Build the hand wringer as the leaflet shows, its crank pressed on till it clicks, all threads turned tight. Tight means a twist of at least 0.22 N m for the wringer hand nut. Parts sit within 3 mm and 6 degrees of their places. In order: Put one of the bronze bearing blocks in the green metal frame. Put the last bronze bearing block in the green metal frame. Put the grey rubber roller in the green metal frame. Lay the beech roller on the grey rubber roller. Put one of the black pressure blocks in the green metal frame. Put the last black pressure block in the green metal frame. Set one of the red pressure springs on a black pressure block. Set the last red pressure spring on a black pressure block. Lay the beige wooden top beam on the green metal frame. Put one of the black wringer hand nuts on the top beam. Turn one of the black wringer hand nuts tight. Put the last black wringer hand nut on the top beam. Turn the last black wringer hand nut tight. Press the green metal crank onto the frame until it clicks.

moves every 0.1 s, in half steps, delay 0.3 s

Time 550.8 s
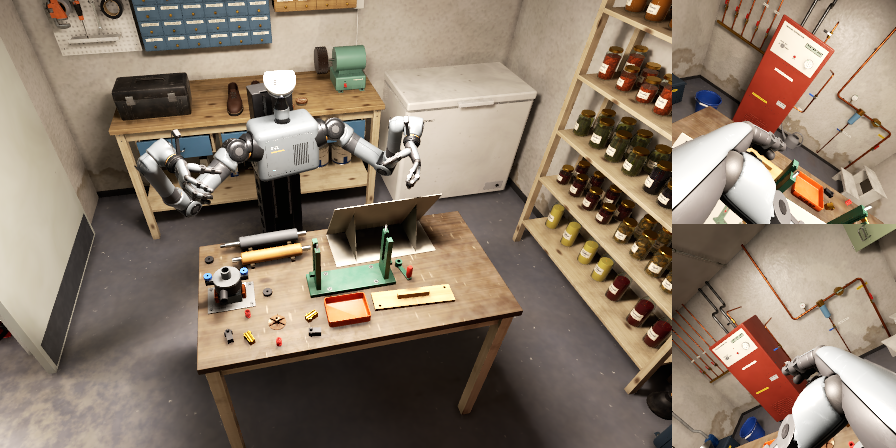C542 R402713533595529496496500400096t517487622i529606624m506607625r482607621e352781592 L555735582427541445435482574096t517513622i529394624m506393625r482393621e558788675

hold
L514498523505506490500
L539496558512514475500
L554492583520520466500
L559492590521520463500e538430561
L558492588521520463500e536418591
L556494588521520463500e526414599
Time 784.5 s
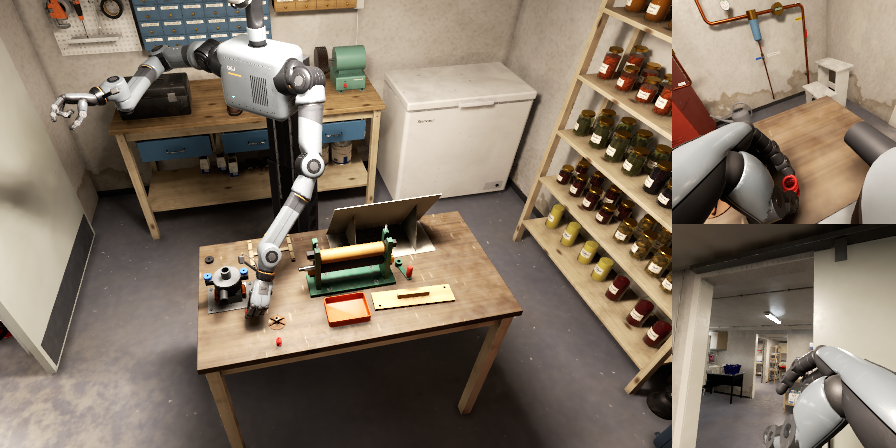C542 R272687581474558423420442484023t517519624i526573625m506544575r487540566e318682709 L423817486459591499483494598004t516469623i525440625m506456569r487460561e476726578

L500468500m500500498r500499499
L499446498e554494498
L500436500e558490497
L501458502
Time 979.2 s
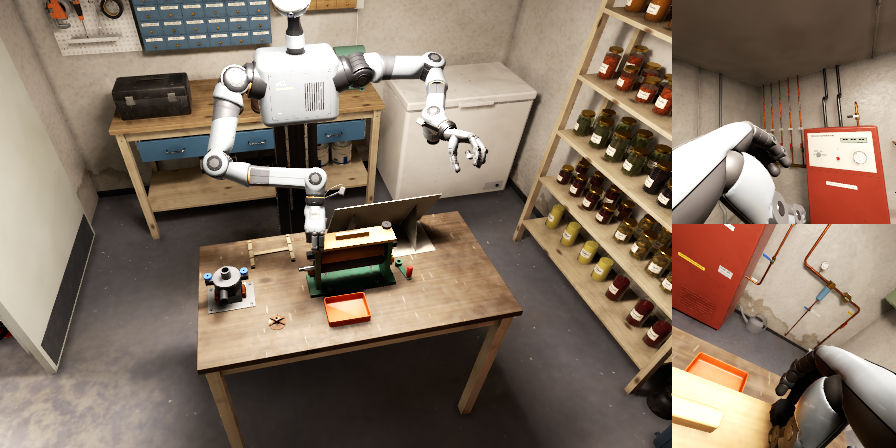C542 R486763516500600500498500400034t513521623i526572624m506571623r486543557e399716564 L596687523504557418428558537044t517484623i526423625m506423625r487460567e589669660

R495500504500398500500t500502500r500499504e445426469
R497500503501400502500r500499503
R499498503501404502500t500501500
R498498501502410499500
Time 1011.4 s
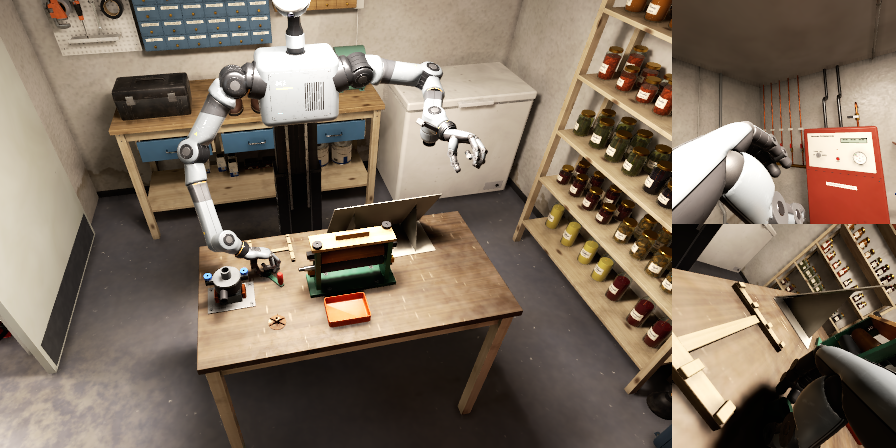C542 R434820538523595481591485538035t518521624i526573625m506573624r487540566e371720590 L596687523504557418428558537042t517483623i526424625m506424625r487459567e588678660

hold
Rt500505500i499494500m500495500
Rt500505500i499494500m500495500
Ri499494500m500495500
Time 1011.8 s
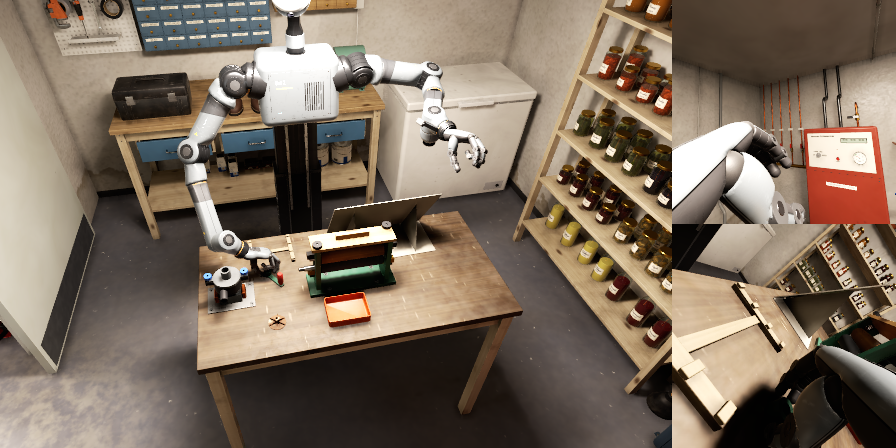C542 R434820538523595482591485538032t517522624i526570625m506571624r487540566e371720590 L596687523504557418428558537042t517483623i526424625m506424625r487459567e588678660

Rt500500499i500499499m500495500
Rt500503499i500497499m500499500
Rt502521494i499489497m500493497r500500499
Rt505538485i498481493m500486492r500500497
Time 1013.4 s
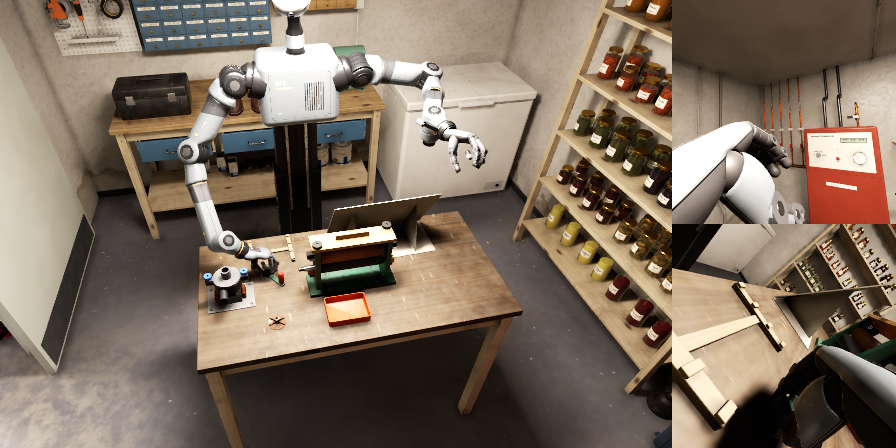C542 R434820538524595482591485538017t515530623i525564625m506563624r487541558e371720590 L596687523504557418428558537042t517483623i526424625m506424625r487459567e588678660

hold
hold
R501498502
Rt510544477r500501500
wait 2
R501484502
R501466502
R500446500
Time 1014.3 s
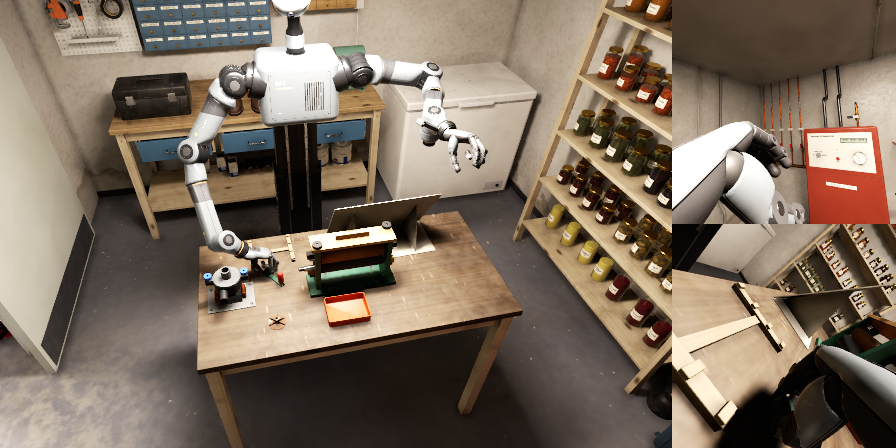C542 R434820538524595482591485538017t517529623i525564625m506562624r486543556e371720590 L596687523504557418428558537042t517483623i526424625m506424625r487459567e588678660

R500436500
R500454500
hold
hold
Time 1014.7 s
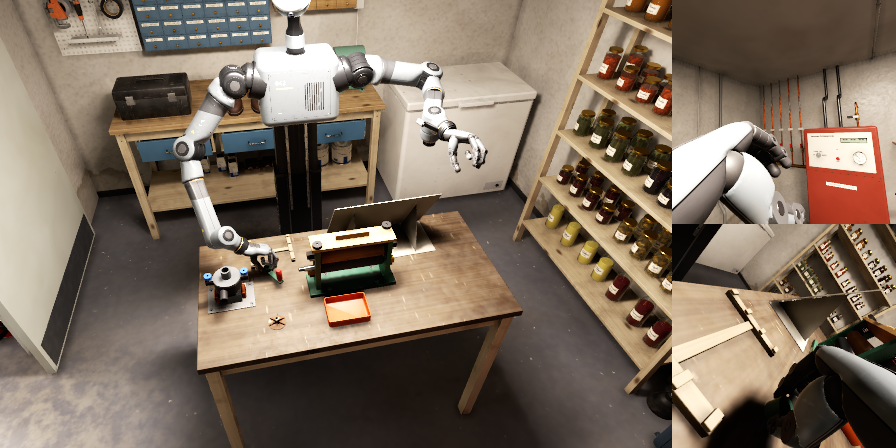C542 R434813538523595482591485538017t518529623i525564625m506562624r486543556e366717590 L596687523504557418428558537042t517483623i526424625m506424625r487459567e588678660

hold
hold
hold
R500500500t506544476
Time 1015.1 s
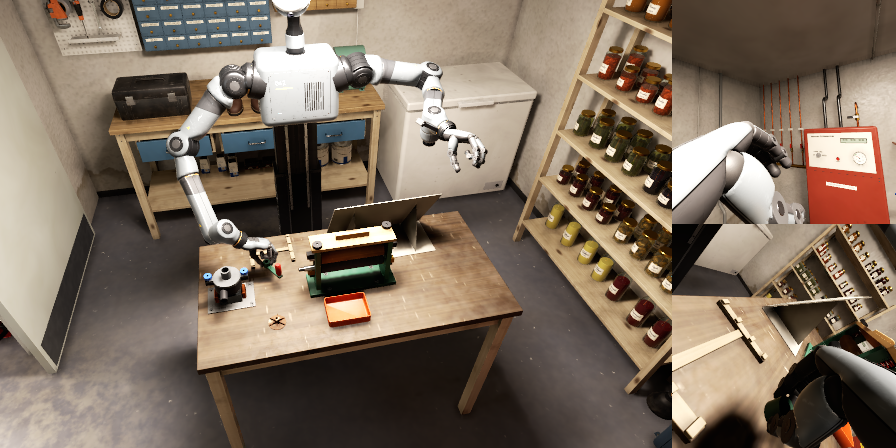C542 R434808538523595482591485538017t518529623i525564625m506562624r486543556e363713590 L596687523504557418428558537042t517483623i526424625m506424625r487459567e588678660

hold
hold
hold
R504488499517516494500
R510476499533532491500
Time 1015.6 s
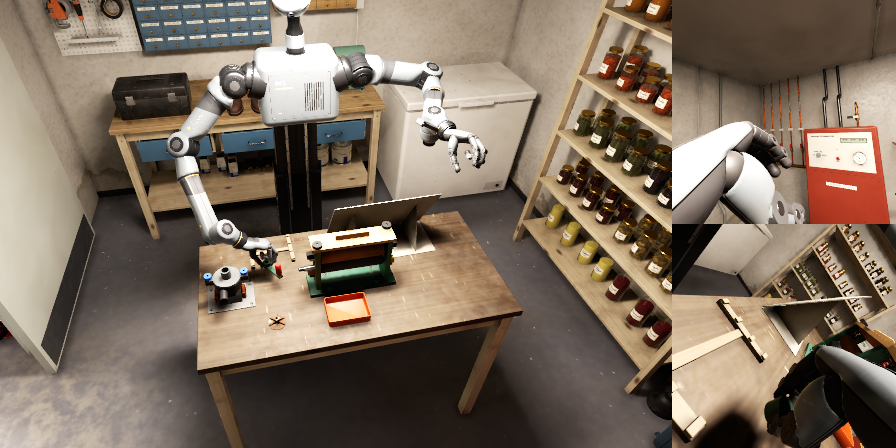C542 R434808538524595482591485538017t517529623i525564625m506562624r486543556e363714590 L596687523504557418428558537042t517483623i526424625m506424625r487459567e588678660

R510472499540538488500
R510472499540538486500
R510472499542538485500
R511474500540538488500
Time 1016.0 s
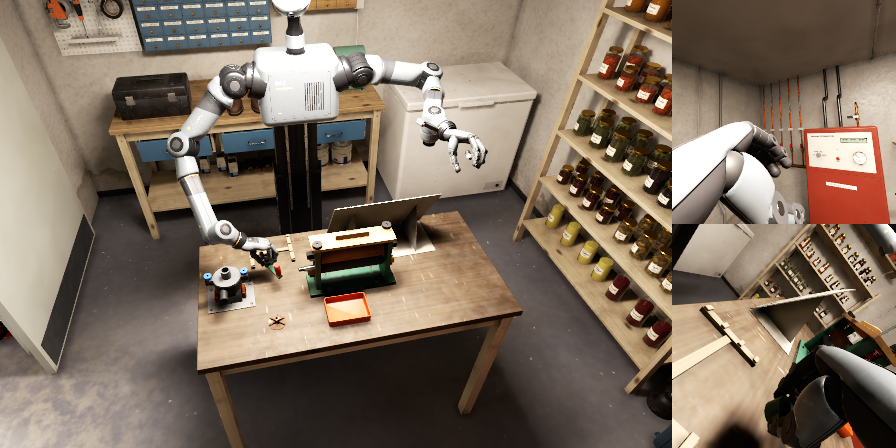C542 R435806538525596491594478525017t517529623i525564625m506562624r486543556e363713590 L596687523504557418428558537042t517483623i526424625m506424625r487459567e588678660

R511476500540538488500
R511474500540538488500
R510476499540538486500
R508478499540538488500
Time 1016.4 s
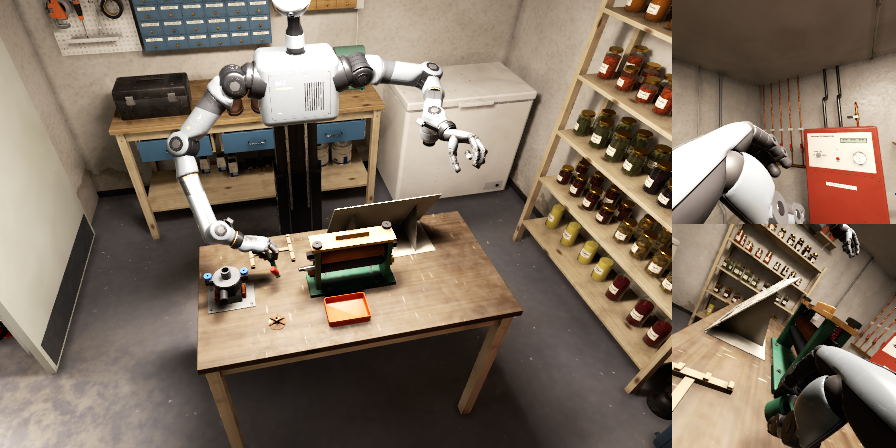C542 R438800538534593512594467490017t517529623i525564625m506562624r486543556e362714591 L596687523504557418428558537042t517483623i526424625m506424625r487459567e588678660

R510480499540538488500
R511482496540538488500e500506523
R513486495540538486500e502510523
R514488493540540488500e498506520
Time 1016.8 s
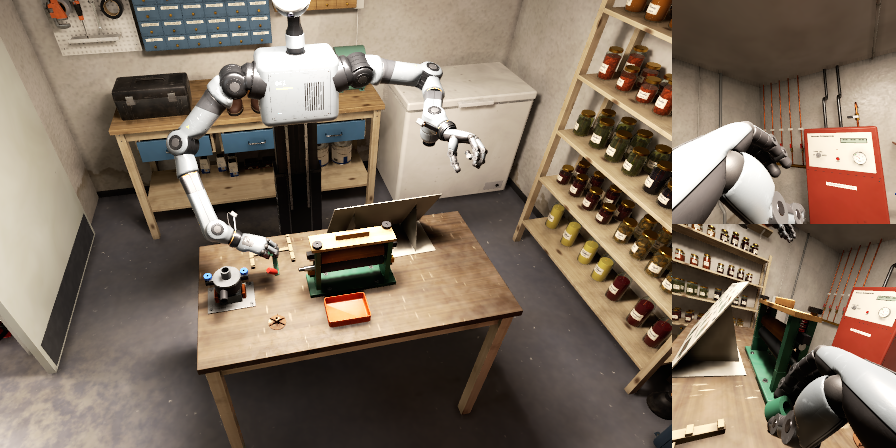C542 R441794539547583528583469454017t517529623i525564625m506562624r486543556e361714594 L596687523504557418428558537042t517483623i526424625m506424625r487459567e588678660

R514492493540538488500t506544477
R516494490540538488500
R519500487540538488500
R521506482540538488500
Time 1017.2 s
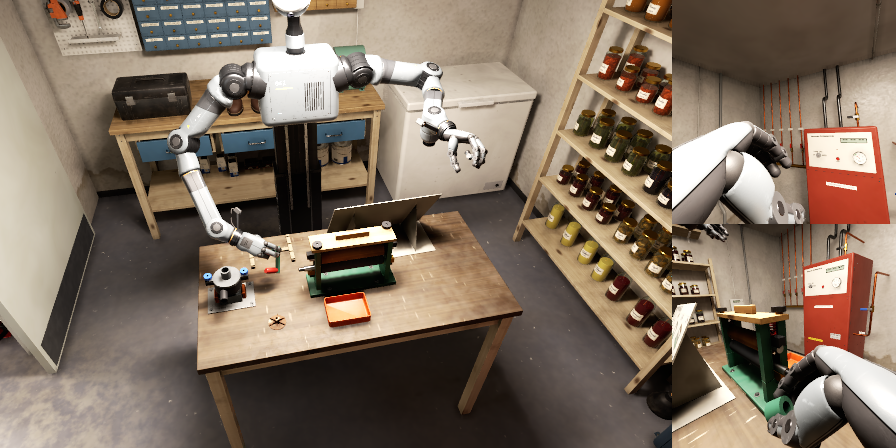C542 R444791538563569536563482424017t517529623i525564625m506562624r486543556e361715598 L596687523504557418428558537042t517483623i526424625m506424625r487459567e588678660

R522512479538538489500
R526516476538538489500
R526520472538538489500
R527522469538536489500
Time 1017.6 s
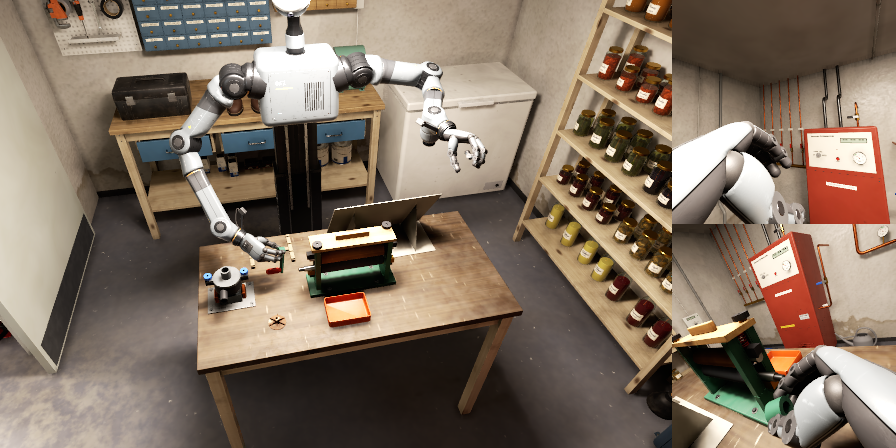C542 R448790535579551534538504408017t517529623i525563625m506562624r486543556e362717600 L596687523504557418428558537042t517483623i526424625m506424625r487459567e588678660

R525524464531530491500
R523522456521522495500
R518518455512512498500
R513514459
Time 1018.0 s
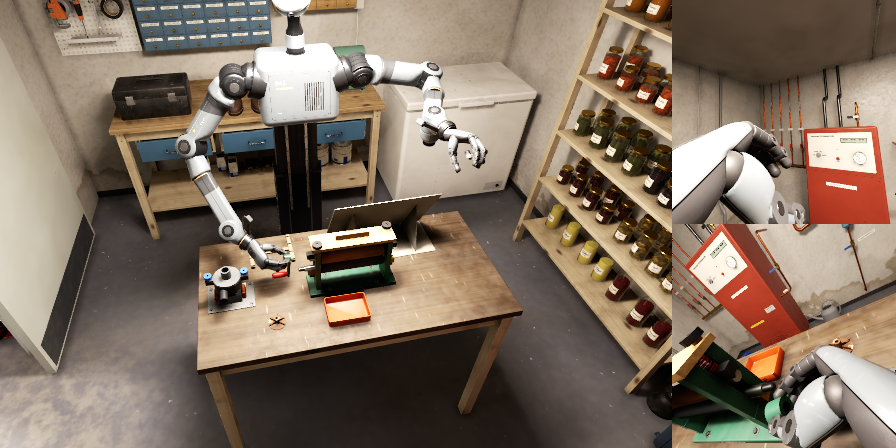C542 R454794529591535524513530405017t516529623i525563625m506562624r486543556e367721600 L596687523504557418428558537042t517483623i526424625m506424625r487459567e588678660

R506508475
hold
hold
hold
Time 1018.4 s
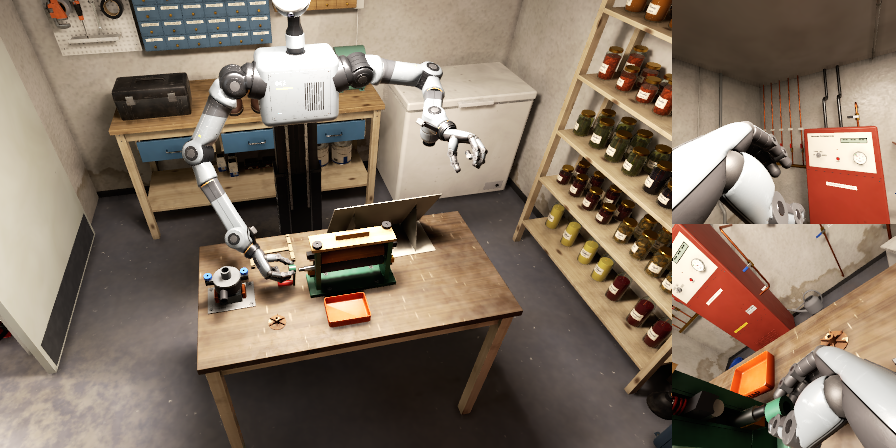C542 R459798519594530518504540408017t516529623i525563625m506562624r486543556e374724593 L596687523504557418428558537042t517483623i526424625m506424625r487459567e588678660

hold
R504498499501500497500
R508496497504498492500
R510496499
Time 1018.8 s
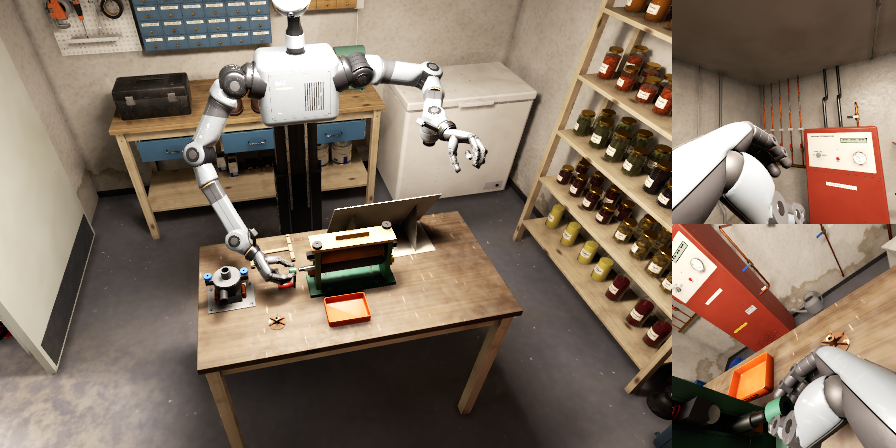C542 R459798518594531518504539408017t516529623i525563625m506562624r486543556e375724593 L596687523504557418428558537042t517483623i526424625m506424625r487459567e588678660

R511498500
R508500504
hold
hold
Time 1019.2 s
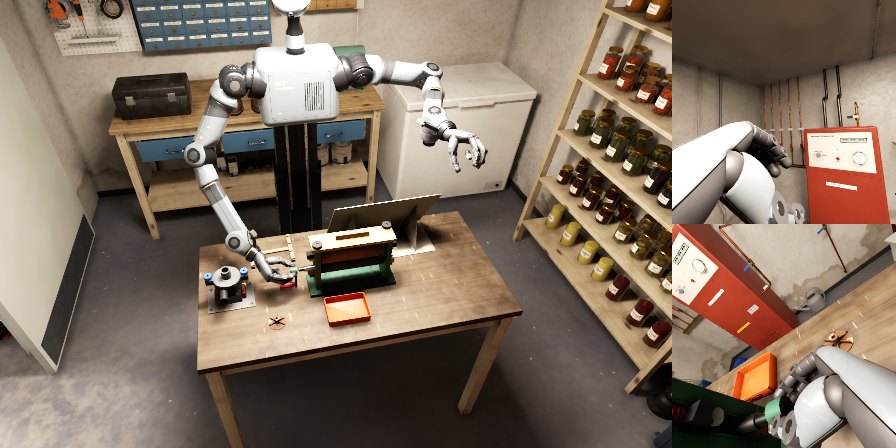C542 R460798518594527519506541409017t516529623i525563625m506562624r486543556e376724592 L596687523504557418428558537042t517483623i526424625m506424625r487459567e588678660

hold
R504500501
R509498501
R511498502
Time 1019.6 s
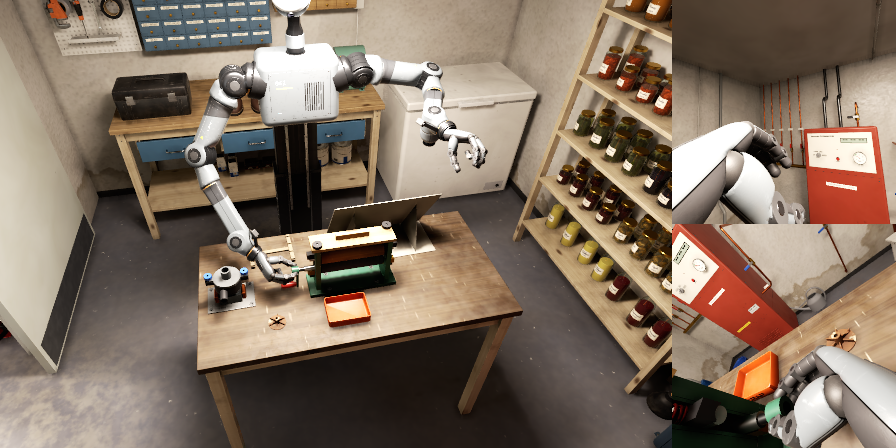C542 R461798518594527519506541409017t516529623i525563625m506562624r486543556e376724592 L596687523504557418428558537042t517483623i526424625m506424625r487459567e588678660

R510498505
R510498503
hold
hold
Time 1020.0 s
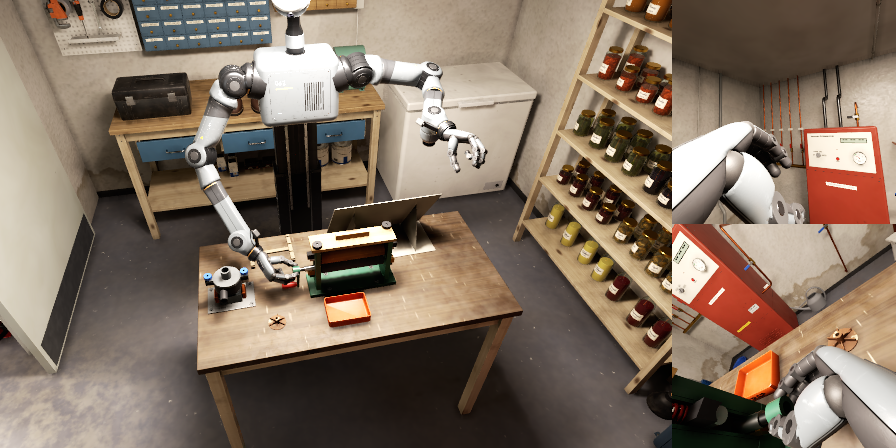C542 R462798519594527519506541409017t516529623i525563625m506562624r486543556e376724592 L596687523504557418428558537042t517483623i526424625m506424625r487459567e588678660

hold
R510498503
R518498504
R525498504
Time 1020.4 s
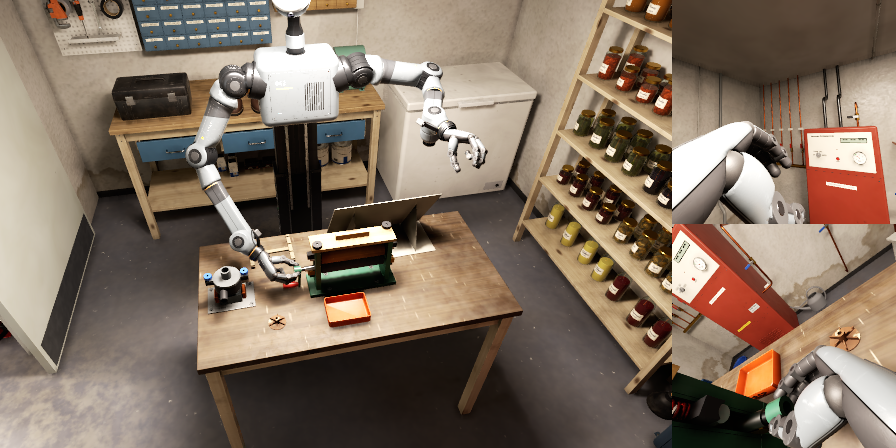C542 R463798519594527519506541409017t515530623i525563625m506562624r486543556e377725592 L596687523504557418428558537042t517483623i526424625m506424625r487459567e588678660

R525498504
R518498502
R510498503
R510498503t510543478i498473488
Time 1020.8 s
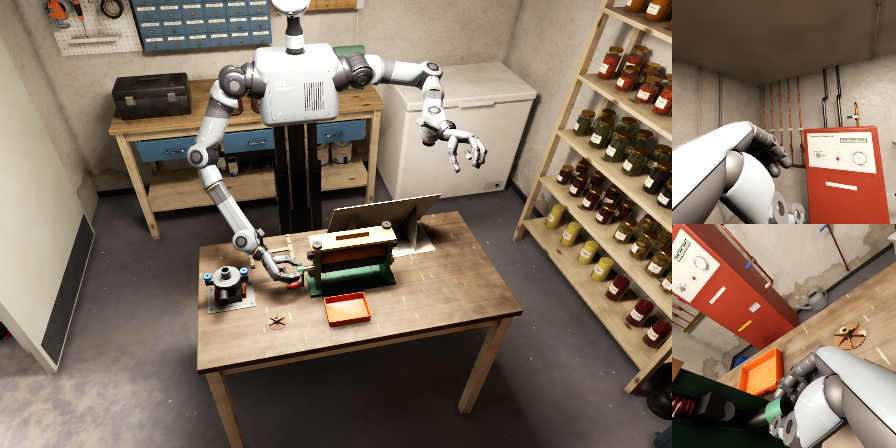C542 R467798519594527519506541409017t515530623i525563625m506563624r486543556e378725592 L596687523504557418428558537042t517483623i526424625m506424625r487459567e588678660

hold
hold
R507498502504498501500
R507498502509498501500
R504498501511500502500
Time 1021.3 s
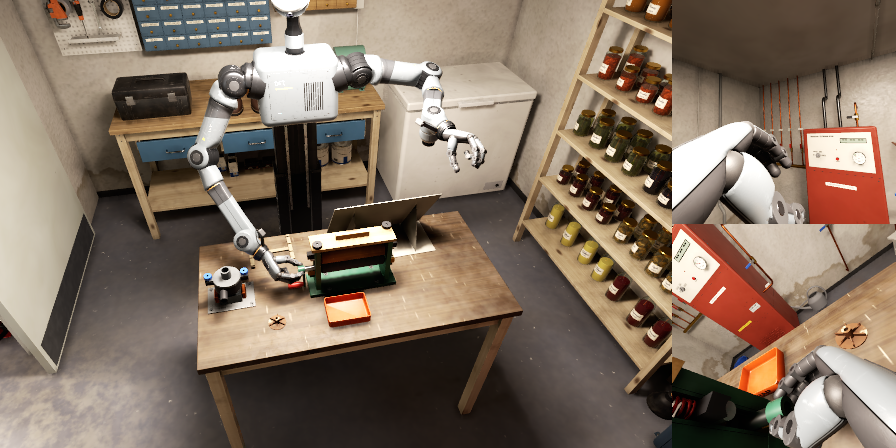C542 R467798519594527519506541409017t515529623i525563625m506563624r486543556e379726592 L595686522504557418428558537042t517483623i526424625m506424625r487459567e588678660

R504498501511500502500
hold
R504498501503500501500
R503498501
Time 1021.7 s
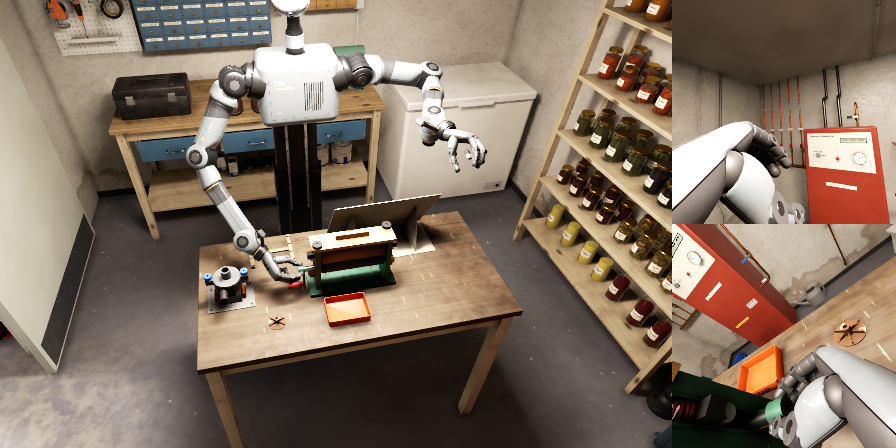C542 R467798519594527520506545411017t515529623i525563625m506563624r486543556e377724589 L596686523504557418428558537042t517483623i526424625m506424625r487459567e588678660

L500500500
hold
R507498502
R511498502
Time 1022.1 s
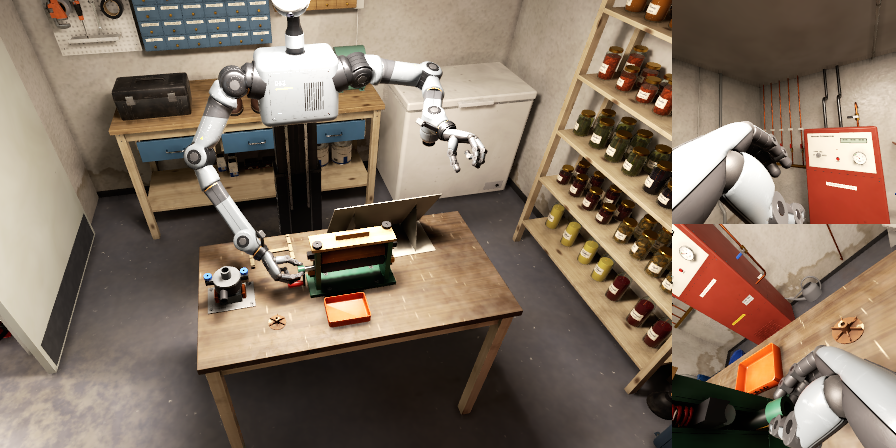C542 R467798519594527521506548413017t515529623i525563625m506563624r486543556e377723588 L596687523504557418428558537042t517483623i526424625m506424625r487459567e588678660

R516498503
R518498504t510543477
R519498506 L507502502
hold
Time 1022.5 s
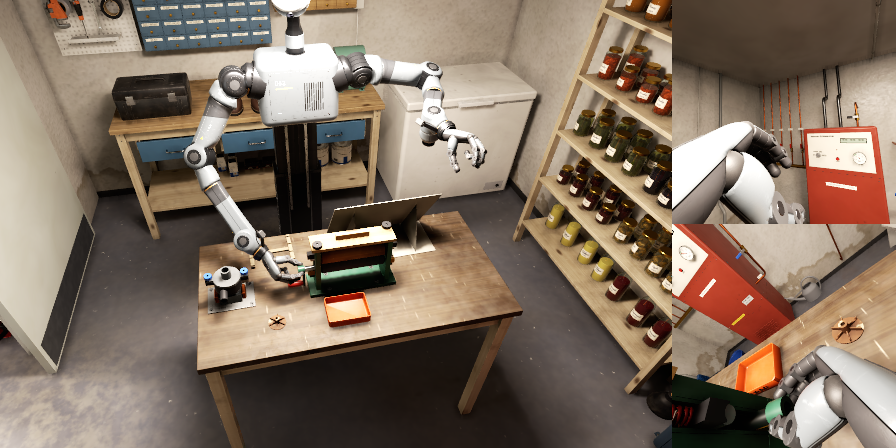C542 R467798519594527521506548413017t515529623i525563625m506563624r486543556e377723588 L595686523504557418428558537042t517483623i526424625m506424625r487459567e588678660

hold
hold
R525498506
R530498507
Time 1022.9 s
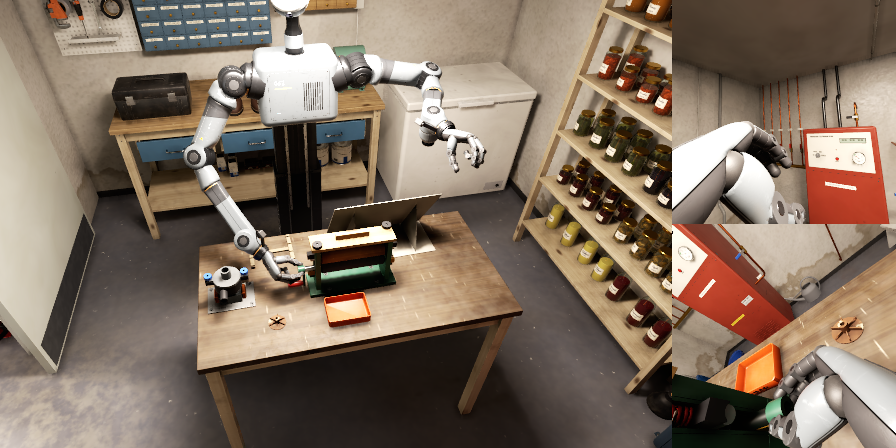C542 R467798519594528521505548413017t515529623i525563625m506563624r486543556e377723588 L595686522504557418428558537042t517483623i526424625m506424625r487459567e588678660

R530496508t508545476i498475489
hold
hold
hold
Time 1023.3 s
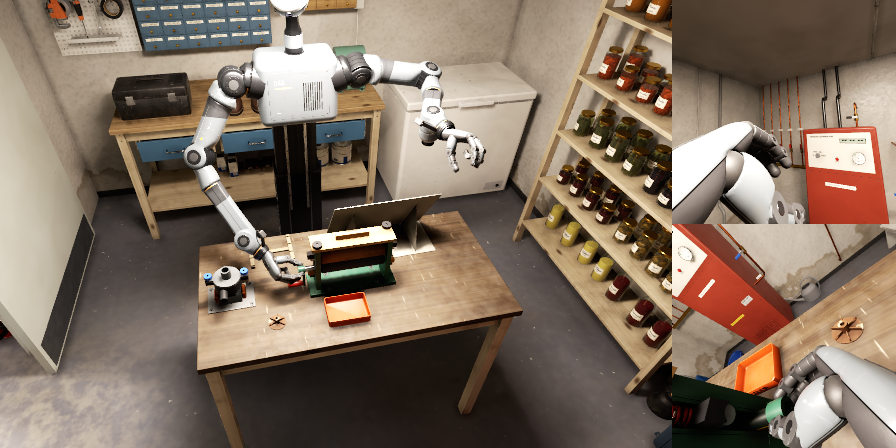C542 R467798519594528520505548412017t515529623i525563625m506562624r486543556e377723588 L595686523504557418428558537042t517483623i526424625m506424625r487459567e588678660

R537498508
R542498511
R542496511
hold
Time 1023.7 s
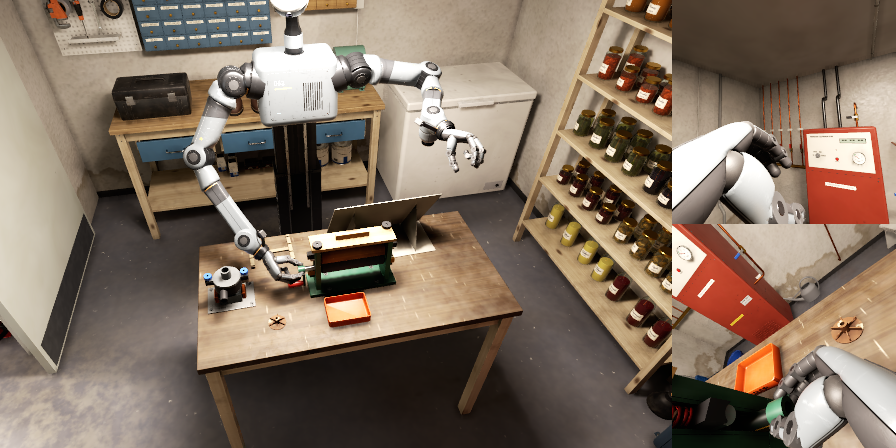C542 R467798519594528520504548413017t514529623i525563625m506563624r486543556e377723588 L595686522504557418428558537042t517483623i526424625m506424625r487459567e588678660

R542496511 L515506499501500502500
L516506503
R542496511
hold
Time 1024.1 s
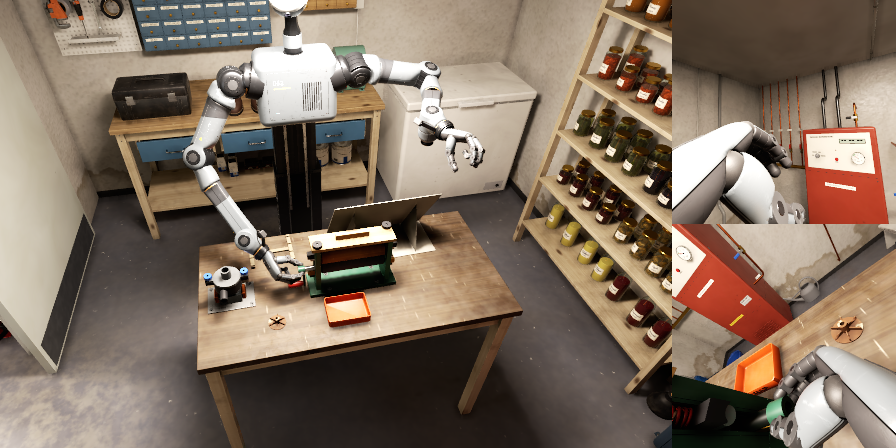C542 R467798519594528520504549413017t514529623i525563625m506563623r486543556e377723587 L594686522504557418428559537042t517483623i526424625m506424625r487459567e588678660

R544496512
R551496512
R555496512
R556496514
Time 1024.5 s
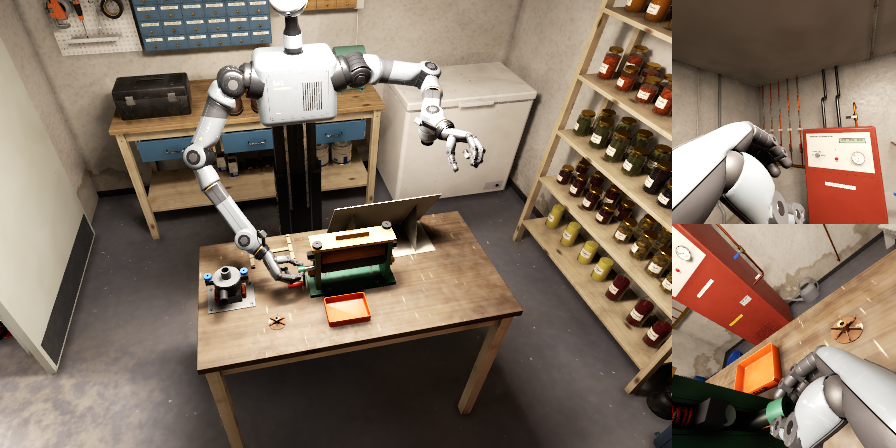C542 R467798519594528520504549413017t514529623i525563625m506563623r486543556e377723587 L594686523504557418428558537042t517483623i526424625m506424625r487459567e588678660

L517506500
hold
hold
R558496514
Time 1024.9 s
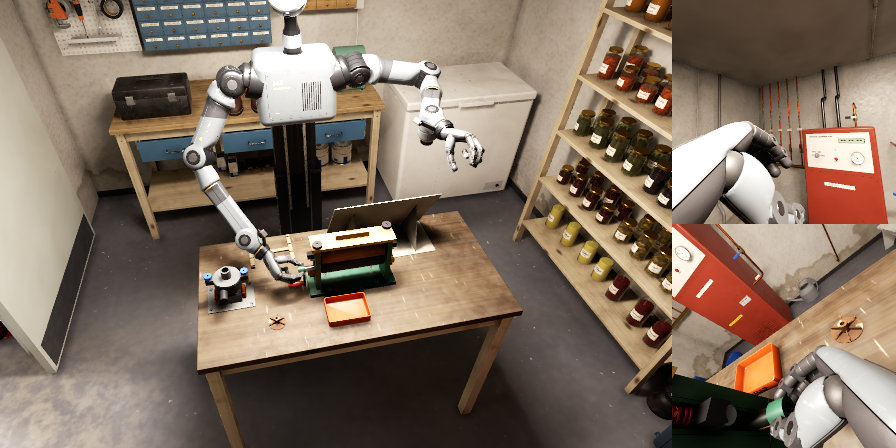C542 R468798519594529520503549413017t514529623i525562625m506562623r486543556e377723588 L593686523504557418428558537042t517483623i526424625m506424625r487459567e588678660

R560496515
R560496515 L518506502
hold
hold
R560496515
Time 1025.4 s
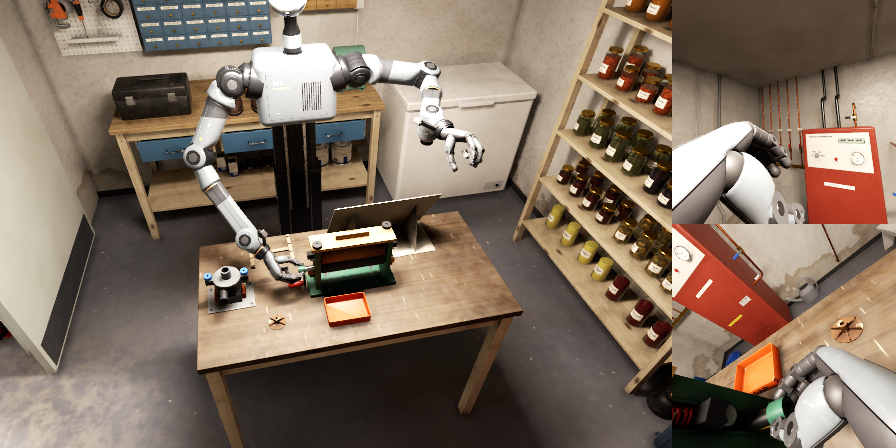C542 R468798519594529519503549413017t513529623i525562624m506562623r486543556e377723588 L593686522504557418428558538042t517483623i526424625m506424625r487459567e588678660

R558496514501494496500 L519508500
R549496513 Le502490499
R537496510
R526496508
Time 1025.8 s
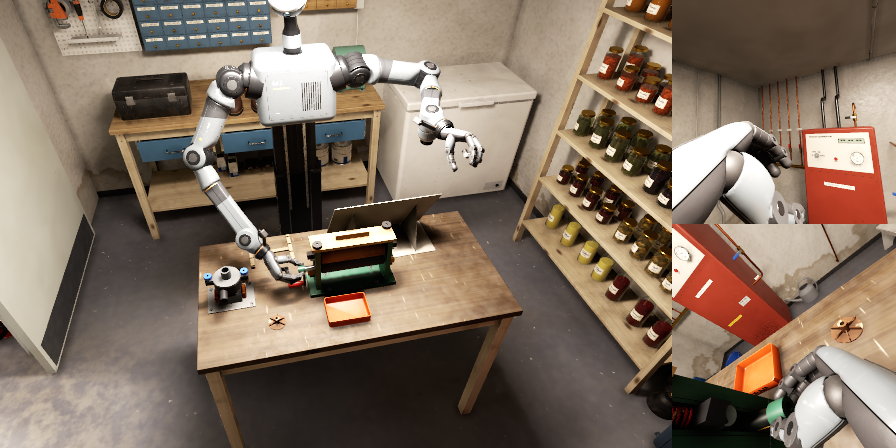C542 R468798519594529519503549413017t513528623i525562624m506562623r486543556e377723588 L593686523504557418428558538042t517483623i526424625m506424625r487459567e588678660

R515496505499498498500
R503496503
R494496502e500504506 L504502499
R494496500e501504508 L499500496
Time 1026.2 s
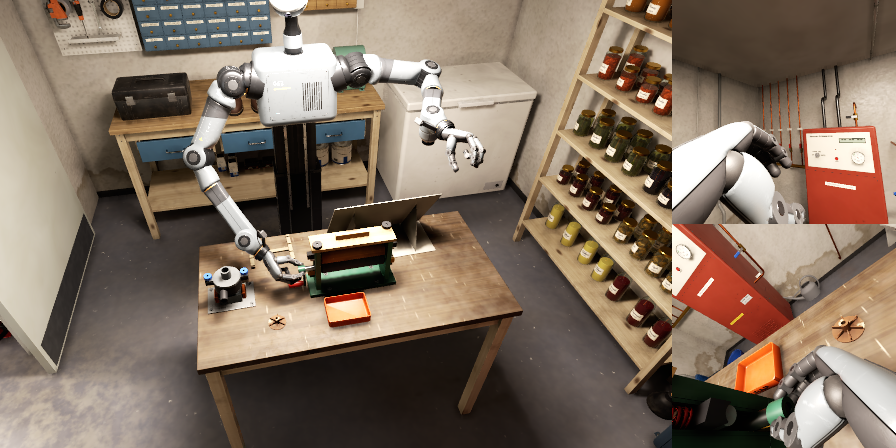C542 R468798519594528521505549413017t513528623i525562624m506562623r486543556e377723587 L595686523504557418428558537042t517483623i526424625m506424625r487459567e588677660

Re499500504
R494496500 L493500498
hold
R494498500500502500500 L496498499500502500500
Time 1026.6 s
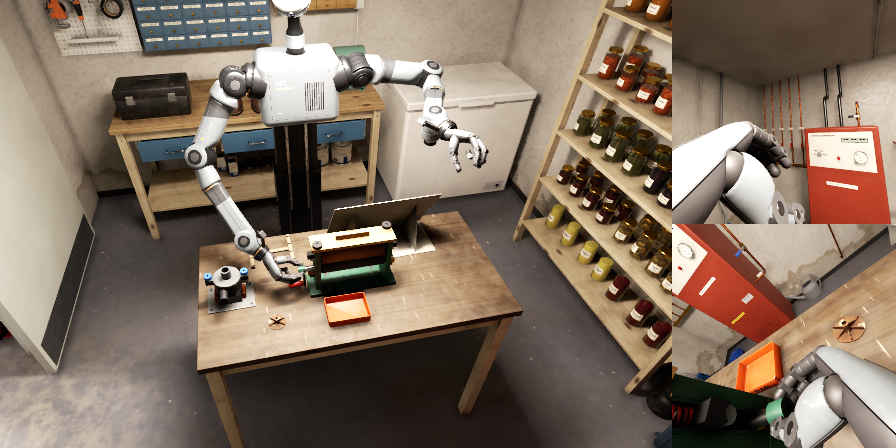C542 R467798519594527522506549413017t513529623i525562624m506563623r486543556e377723587 L597687523504557418427558537042t517483623i526424625m506424625r487459567e588677661

hold
L499498503
L499498503
Rt507535485i498481492m500484492 L499498503
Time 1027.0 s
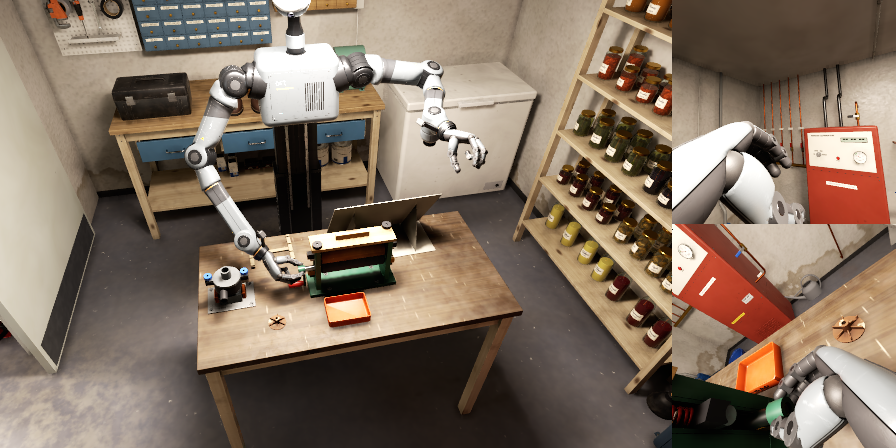C542 R467798519594527521506549413017t513529623i525563625m506563624r486543556e377723588 L596687522504557418427558537042t517483623i526424625m506424625r487459567e588677660

R496498499t502513497i499493498m500494498
R497500499498498501500t500499500i500501500m500501500
R498500501t500499500i500501500 L499498504
R497498499t500499500i500502500m500502500
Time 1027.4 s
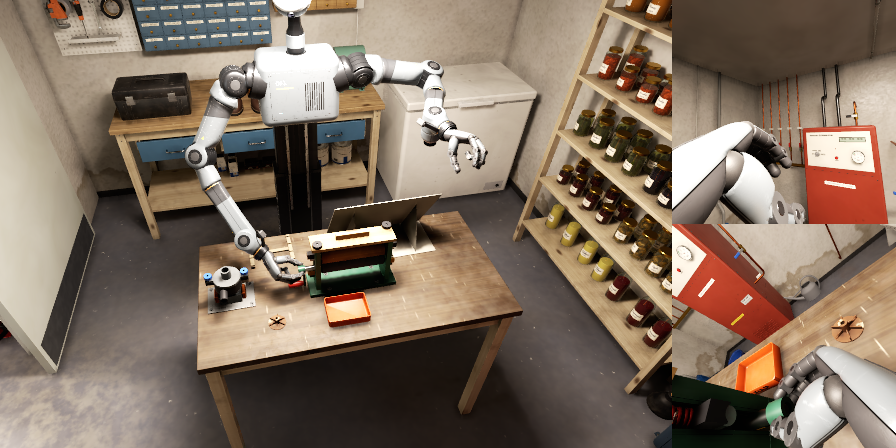C542 R467798520594527521505549413018t513529623i525563625m506563624r486543556e377723588 L596687522503558418428558538042t517483623i526424625m506424625r487459567e588676660

R488486496t500499500i500502500m500502500 L501500502500498500500
R477472493t501495500i500505500m500505500r500499502
R468452499t502491500i501510500m500510499r500499505
R463438511t503490500i501510500m500513499r500497506
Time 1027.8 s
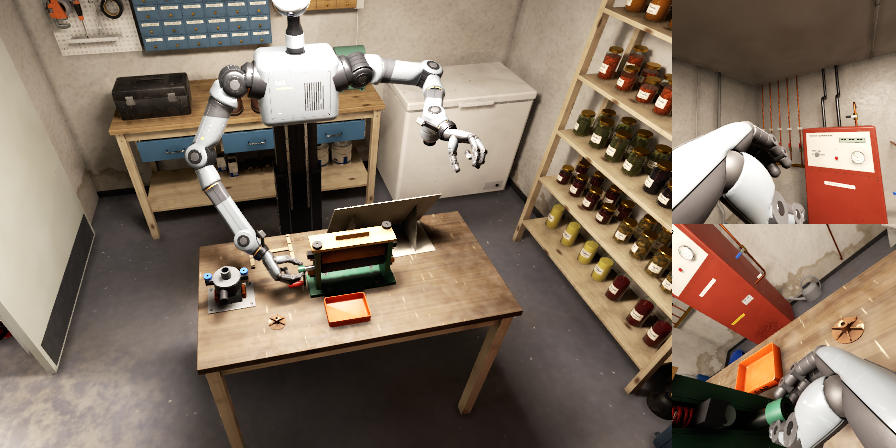C542 R467798519594527521506548413023t513526623i525565625m506566625r486543556e377723588 L596687523503557418428558538042t517483623i526424625m506424625r487459567e588677660

R463426521t502494500m500508500r500498506
R463418528m500501500r500499505e429436510
R466414529r500500504e433428509
R468416528t501500500
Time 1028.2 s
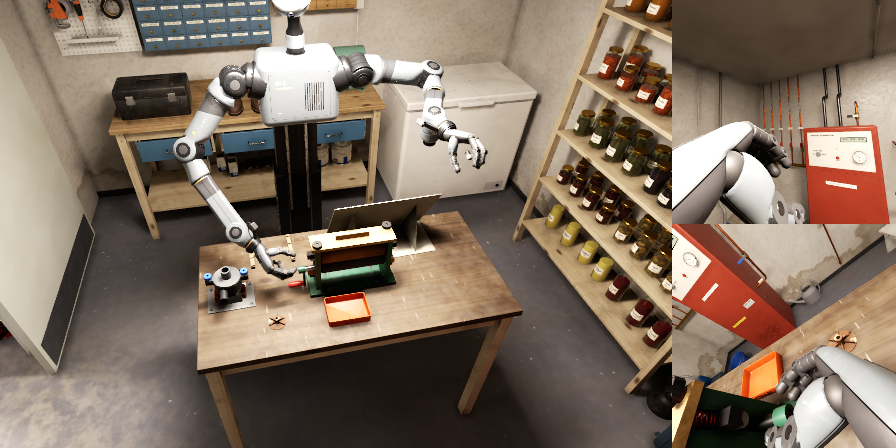C542 R460787520594528521505548413043t516518623i526575625m506579624r487541562e368717588 L596687522504557418427558537042t517483623i526424625m506424625r487459567e588677660

R468416528
R468416528
R466414529
R468420528
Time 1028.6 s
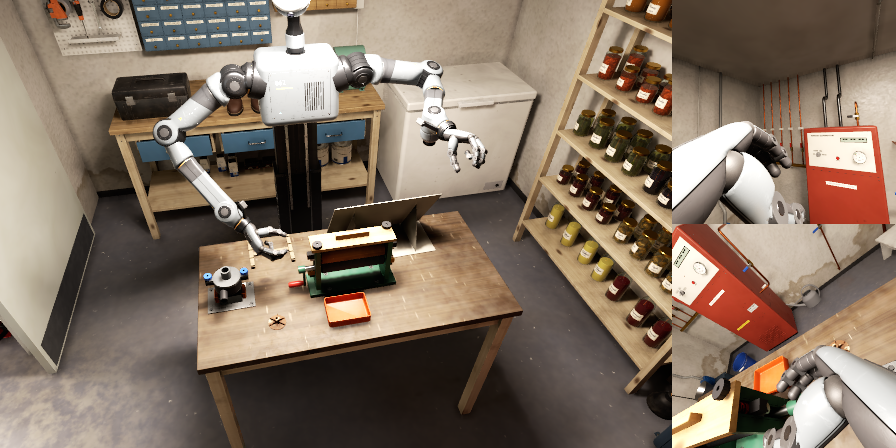C542 R453768525594528521505548413045t516516623i526577625m506578624r487540566e353702591 L596687523504557418427558537042t517483623i526424625m506424625r487459567e588677660

R481452517
R496484506
hold
hold
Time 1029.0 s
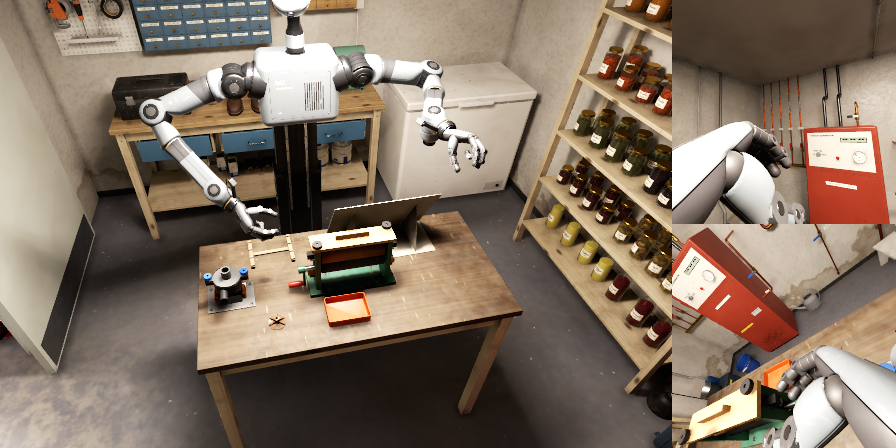C542 R446751531594528521505548413044t517516623i526577625m506578624r487540566e344686596 L596687523504557418427558537042t517483623i526424625m506424625r487459567e588677660

L500500500
hold
hold
R499500503
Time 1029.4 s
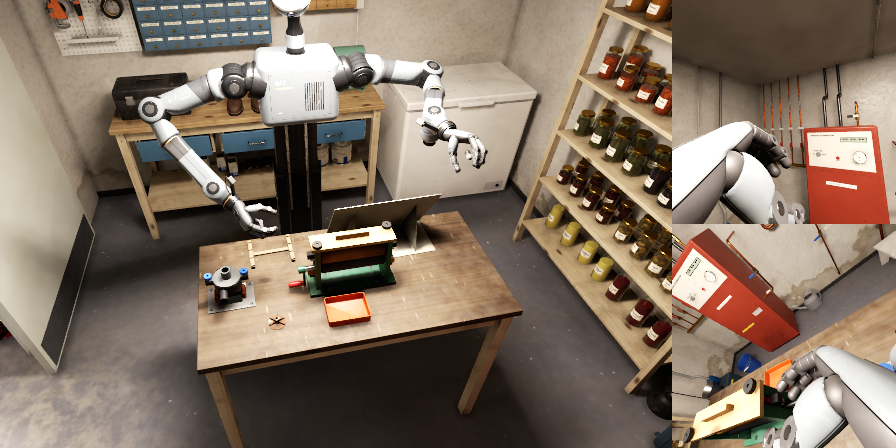C542 R446751531594528521506548413044t517516623i526577625m506578624r487540566e343684597 L596687523504557418427558537042t517483623i526424625m506424625r487459567e588677660

R498500501 L499500498
hold
hold
hold
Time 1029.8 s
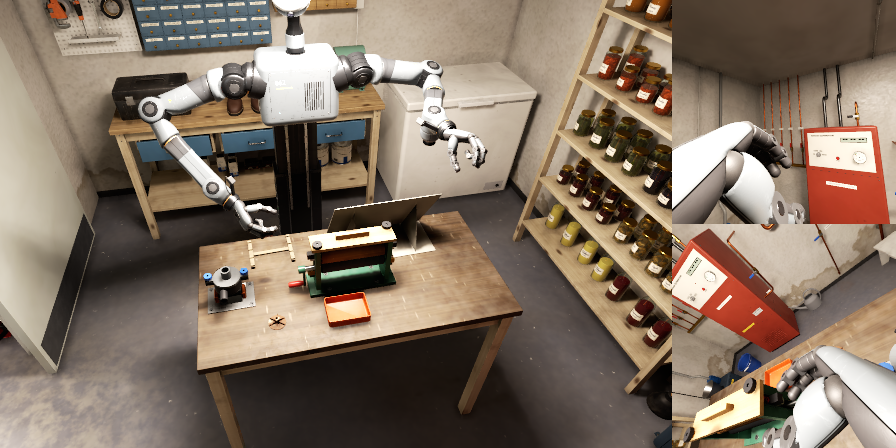C542 R445751532594528521506548413044t517516623i526577625m506578624r487540566e343684597 L596687523504557418427558537042t517483623i526424625m506424625r487459567e588677660

hold
hold
L501500502
hold
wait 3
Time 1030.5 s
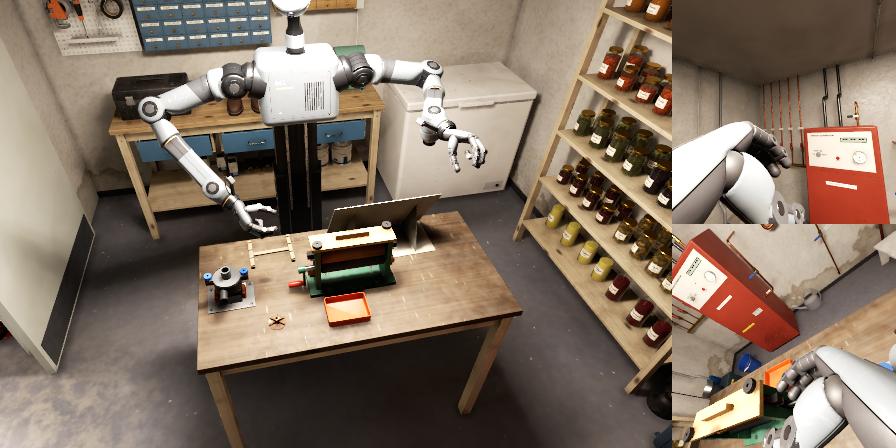C542 R445751532594528521506548413044t517516623i526577625m506578624r487540566e343684597 L596687523504557418427558537042t517483623i526424625m506424625r487459567e588677660

hold
hold
hold
hold
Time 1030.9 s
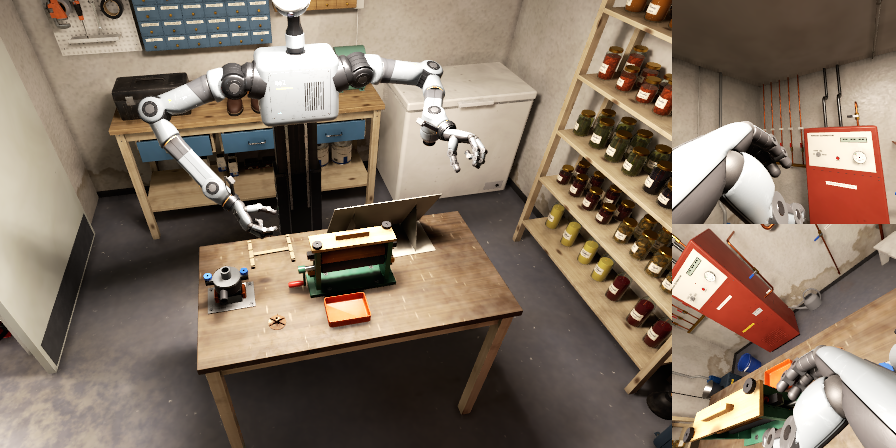C542 R445751531594528521506548413044t517516623i526577625m506578624r487540566e343684597 L596687523504557418427558537042t517483623i526424625m506424625r487459567e588677660

hold
hold
hold
hold
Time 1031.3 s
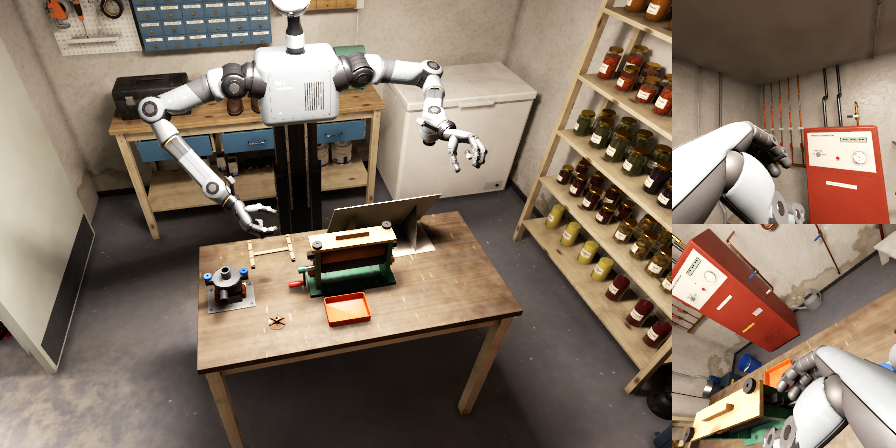C542 R445751531594528521506548413044t517516623i526577625m506578624r487540566e343684597 L596687523504557418427558537042t517483623i526424625m506424625r487459567e588677660

done
